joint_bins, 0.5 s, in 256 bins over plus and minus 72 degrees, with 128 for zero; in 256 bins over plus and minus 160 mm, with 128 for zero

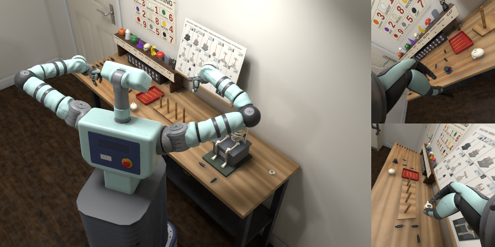R joints 88 88 -55 121 120 -74 60, 462 -191 301, -9 19 -98, 91 41 -1, 5, tips 13 26 104, 13 50 105, 6 38 54. L joints 80 105 -75 117 99 -51 42, 488 374 191, 0 0 -100, -98 18 0, 12, tips 12 -22 105, 13 -57 105, 6 -36 63. Torso joints 214. Base. Camera -923 -574 1409, 70 22 -68, 30 -95 1

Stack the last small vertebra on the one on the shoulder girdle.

128 127 128 127 128 128 128 0 128 128 128 128 128 128 128 128 128 128 128 128 127 128 128 127 36 128 128 128 128 128 128 128 128 128 128 76 47 113
